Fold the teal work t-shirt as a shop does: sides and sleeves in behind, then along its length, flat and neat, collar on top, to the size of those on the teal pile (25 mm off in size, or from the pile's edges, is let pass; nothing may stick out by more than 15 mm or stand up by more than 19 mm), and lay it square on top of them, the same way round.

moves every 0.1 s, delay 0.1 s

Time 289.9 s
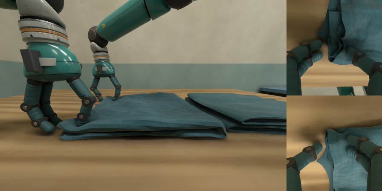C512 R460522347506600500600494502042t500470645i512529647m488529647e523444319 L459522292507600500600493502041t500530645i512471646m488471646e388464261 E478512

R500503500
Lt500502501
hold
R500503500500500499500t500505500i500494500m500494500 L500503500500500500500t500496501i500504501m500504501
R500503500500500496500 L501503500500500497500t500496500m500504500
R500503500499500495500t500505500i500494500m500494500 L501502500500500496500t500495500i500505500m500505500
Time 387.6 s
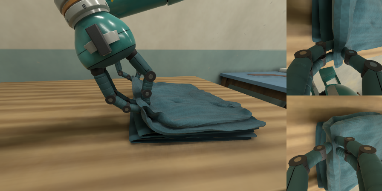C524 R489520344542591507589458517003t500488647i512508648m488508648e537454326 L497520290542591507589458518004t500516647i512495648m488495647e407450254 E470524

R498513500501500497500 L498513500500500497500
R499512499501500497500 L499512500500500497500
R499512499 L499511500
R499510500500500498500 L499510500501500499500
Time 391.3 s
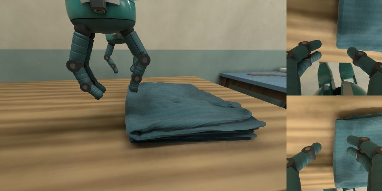C524 R480511343505600501598495519045t500468645i512530647m488530647e550452327 L488511289505600500598495518045t500532646i512470647m488469647e420434257 E470524

R510491502499500503500 L510491502500500503500
R510492503499500503500 L510492502499500503500
R509494503 L510493502
R509494502500500502500 L509494502500500502500
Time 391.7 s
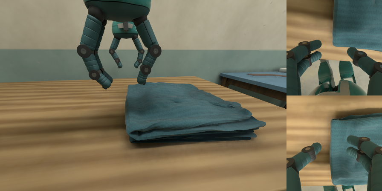C524 R484507344500600500598500519045t500468645i512530647m488530647e557450327 L492507289500600499598500518045t500532646i512470647m488469647e426431259 E470524

R508495502 L507495502
R507497502499500501500 L507496502500500502500
R505498501499500501500 L505497502
R504498501 L504498501
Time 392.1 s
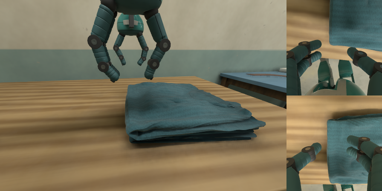C524 R488505345498600500598502519045t500468645i512530647m488530647e561449327 L495505290497600499598503518045t500532646i512470647m488469647e431430260 E470524

R502498501
hold
hold
hold
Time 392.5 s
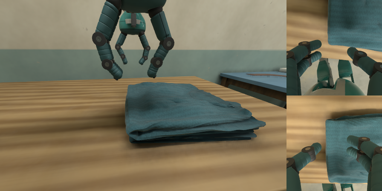C524 R489504346497600500598503519045t500468645i512530647m488530647e563449326 L496504290497600499598503518045t500532646i512470647m488469647e432430260 E470524

B499498500
B497494500
B495489500
B493483500
B490477500
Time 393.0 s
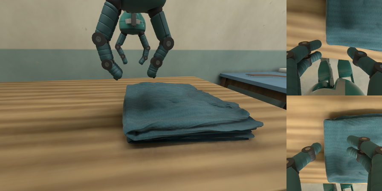C524 R489504346498600500598503519045t500468645i512530647m488530647e563449326 L496504290497600499598503518045t500532646i512470647m488469647e432430260 E470524

B488472499
B486470499
B485467500
B484465500
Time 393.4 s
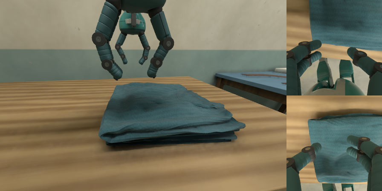C524 R489504346497600500598503519045t500468645i512530647m488530647e562449326 L496504290497600499598503518045t500532646i512470647m488469647e432430260 E470524

B484465500
B485466499
B486467499
B487470500
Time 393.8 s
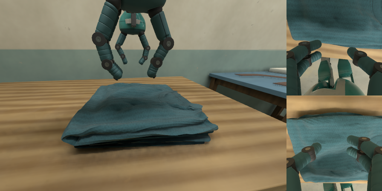C524 R489504346497600500598503519045t500468645i512530647m488530647e562449326 L496504290497600499598503518045t500532646i512470647m488469647e432430260 E470524

B488474500
B490478500
B492483500
B495489500
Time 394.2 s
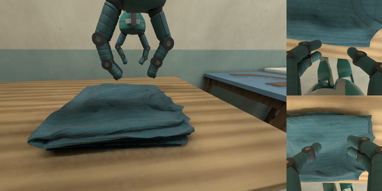C524 R489504346497600500598503519045t500468645i512530647m488530647e562449326 L496504290497600499598503518045t500532646i512470647m488469647e432430260 E470524

B498495500
hold
hold
hold
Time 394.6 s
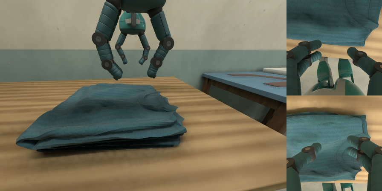C524 R489504346497600500598503519045t500468645i512530647m488530647e562449326 L496504290497600499598503518045t500532646i512470647m488469647e432430260 E470524

hold
hold
E511500
E530500
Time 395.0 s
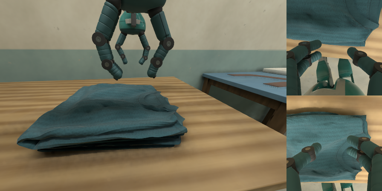C524 R489504346497600500598503519045t500468645i512530647m488530647e562449326 L496504290497600499598503518045t500532646i512470647m488469647e432430260 E470524

E547500
E548500
hold
hold
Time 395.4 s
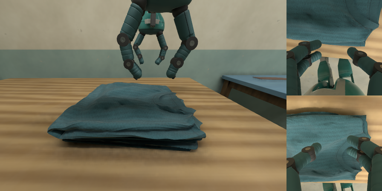C524 R508504346497600500600503503045t500468645i512530647m488530647e578449315 L507504290497600500600503503045t500532646i512470647m488469647e439430270 E479524

hold
hold
hold
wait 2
R498498501 L498499497
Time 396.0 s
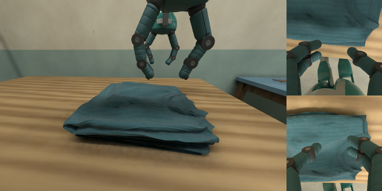C524 R515504345497600500600503498045t500468645i512530647m488530647e583449311 L510504290497600500600503497045t500532646i512470647m488469647e441430273 E482524

R497495502 L496498494
R495492503 L494497492500500499500
R493490504500500499500 L493496490
R492489505 L492496488
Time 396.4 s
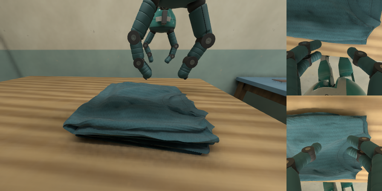C524 R514503346497600500600503498045t500468645i512530647m488530647e581449311 L509504288497600500600503497045t500532646i512470647m488469647e439429273 E482524

R492488505500500499500 L491495486500500499500
R491487505 L491495486
R491487505500500499500 L491495486500499499500
R492489505 L491495487
